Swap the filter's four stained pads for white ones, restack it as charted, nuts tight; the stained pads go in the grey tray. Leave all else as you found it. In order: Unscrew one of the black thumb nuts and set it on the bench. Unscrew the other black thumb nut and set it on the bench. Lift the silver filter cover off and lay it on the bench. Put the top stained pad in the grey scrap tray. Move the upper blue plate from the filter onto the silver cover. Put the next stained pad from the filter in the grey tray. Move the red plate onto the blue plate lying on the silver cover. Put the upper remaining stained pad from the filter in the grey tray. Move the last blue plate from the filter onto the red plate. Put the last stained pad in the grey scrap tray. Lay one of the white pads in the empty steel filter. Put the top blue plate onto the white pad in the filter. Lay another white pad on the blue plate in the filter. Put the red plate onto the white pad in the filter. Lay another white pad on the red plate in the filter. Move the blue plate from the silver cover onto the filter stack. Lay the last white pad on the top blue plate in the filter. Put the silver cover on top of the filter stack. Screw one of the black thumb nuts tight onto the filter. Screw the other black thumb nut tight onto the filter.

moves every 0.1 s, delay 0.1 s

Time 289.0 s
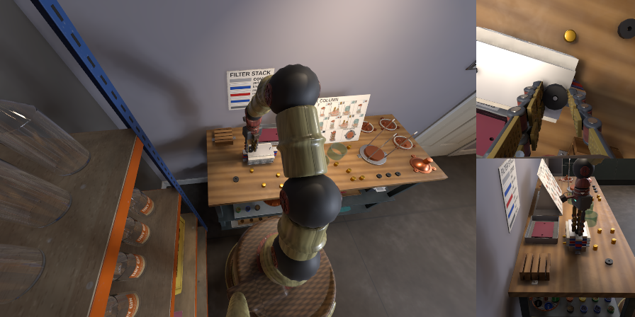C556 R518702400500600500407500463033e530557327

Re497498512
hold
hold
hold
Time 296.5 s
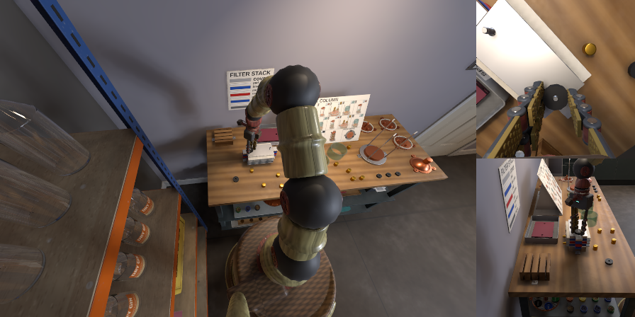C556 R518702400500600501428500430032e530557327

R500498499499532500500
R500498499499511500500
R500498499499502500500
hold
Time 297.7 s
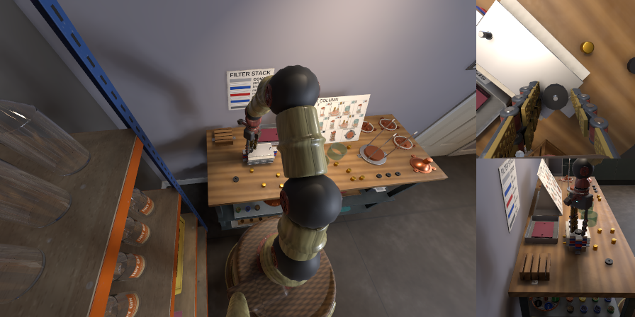C556 R518702400500600500457500410043e530557327

R501498499500445500500
R500498499500445501500
R500499499500445501500
R500498499500445501500
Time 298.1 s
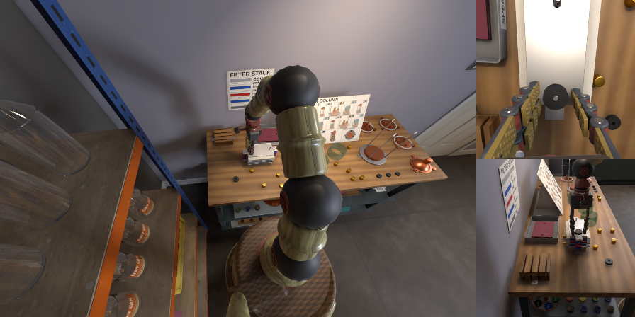C556 R518702400500600500538500408043e530557327

R500498499500445500500
R501498499500445500500
R501499499500444501500
R501499499500444501500
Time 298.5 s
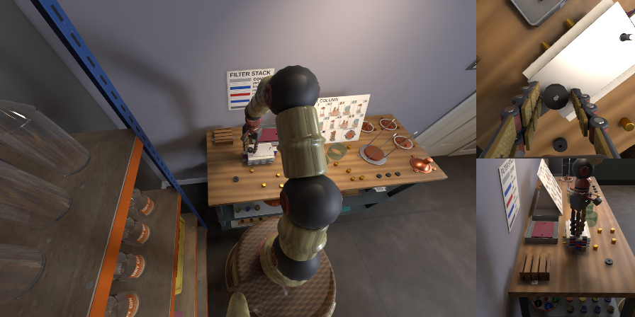C556 R519702400500600500594500466043e530557327

R500498499500445500500
R500498499500445500500
R500498499500445501500
R501499499500445501500
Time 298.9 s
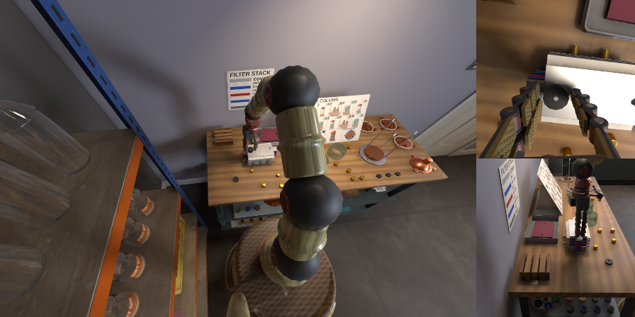C556 R518702400500600500588500547043e530557327

R501499499501445501500
R500498499501445500500
R500498499500444500500
R500499499500444500500
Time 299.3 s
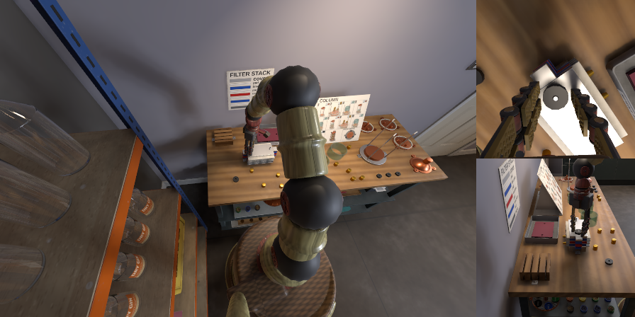C556 R518702400500600500524500597043e530557327

R501499500500445500500
R501498499500445500500
R500498499500445501500
R500498499500445501500
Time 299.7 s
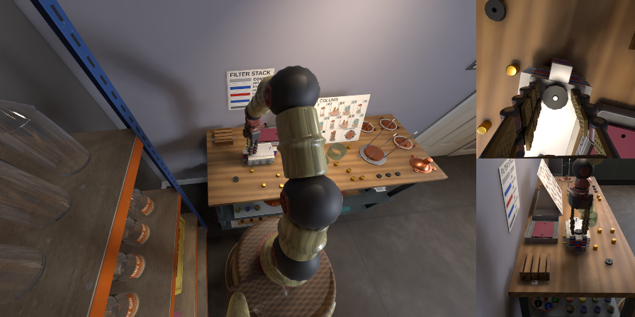C556 R518702400500600500445500583043e530557327

R500499499500445501500
R500499499500444500500
R501499499500448500500
R501498499500468500500
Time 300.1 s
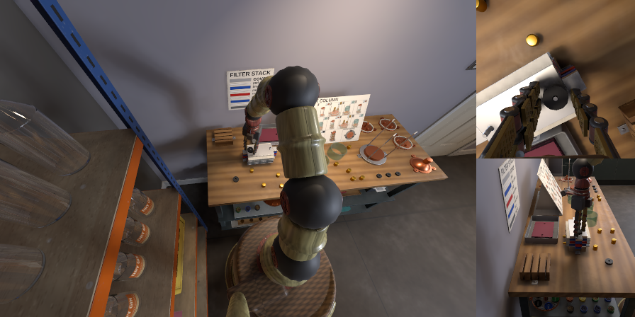C556 R518702400500600500401500517043e530558327

R501498499500489501500
R500498499
R500498499501500500479
hold
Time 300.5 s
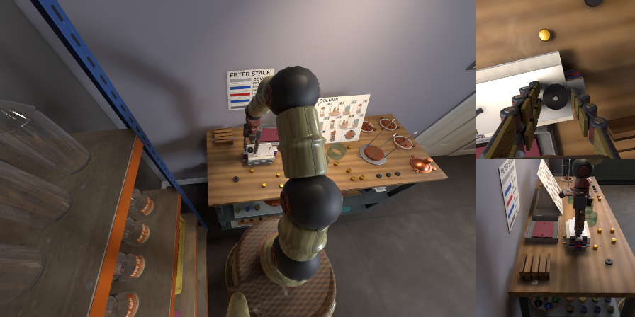C556 R518702400500600500400500506043e530557327

hold
hold
hold
hold
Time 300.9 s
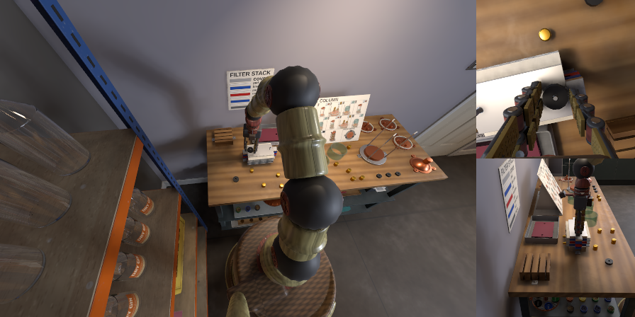C556 R518702400500600500400500506034e530557327

hold
hold
R501499499500504500500
R501499499500524500500
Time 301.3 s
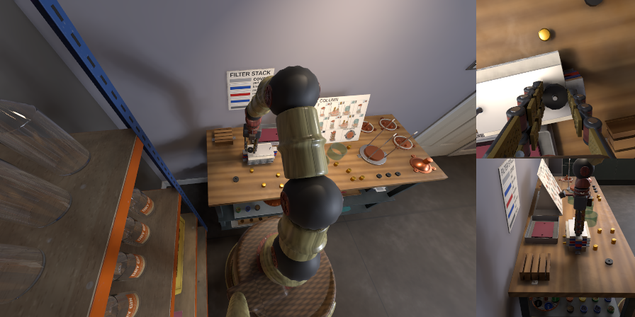C556 R518702401500600500400500509033e530557327

R501499499500544500500
R501499499500553500500
R501499498500555500500
R501499498500556500500
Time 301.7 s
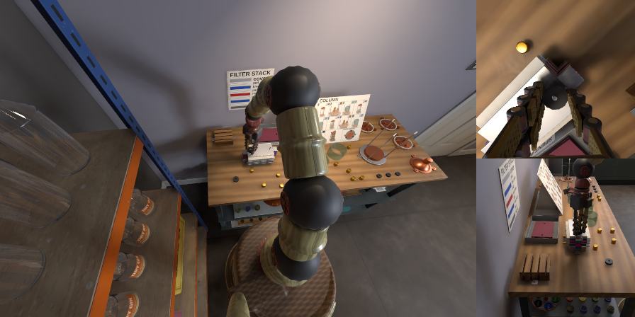C556 R519702401500600500432499573033e530557326

R501499498499556500500
R500499498499555500500
R500499498499555499500
R500499498499555499500
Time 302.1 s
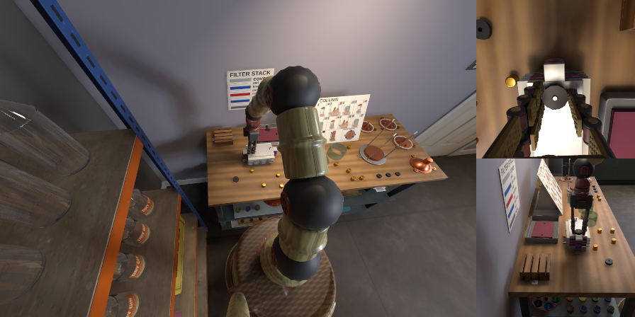C556 R518702400500600500509500600033e530557326

R500499498499555500500
R500499499500556500500
R500499499500556500500
R500499499500556500500
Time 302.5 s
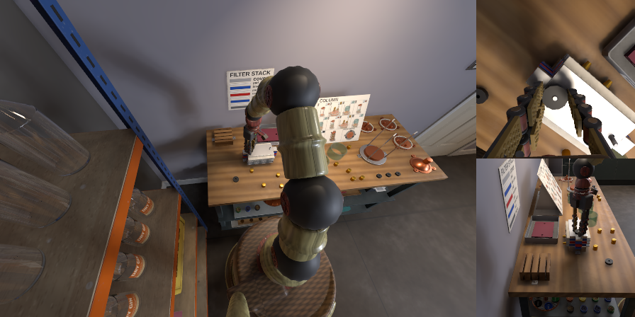C556 R519702400500600500580500560033e530557327

R500499499500555500500
R499499499500555500500
R499499499500555500500
R500499500500556500500
